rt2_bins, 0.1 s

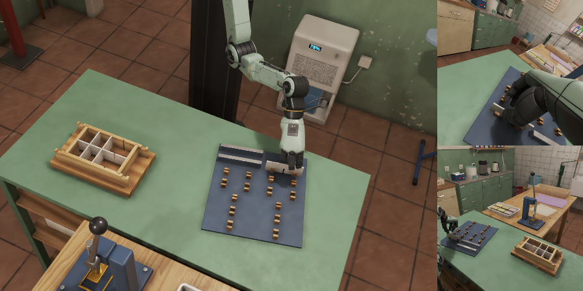R 622 273 87, 1 13 -99, 99 -14 -1, 14, tips 19 40 148, 31 73 150, 8 73 149, -13 48 79. Base. Camera 1602 -65 1333, -64 4 -77, -2 100 7

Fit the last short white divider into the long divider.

0 128 128 125 128 128 128 224 128 128 128 128 128 128 128 128 128 128 128 128 128 128 128
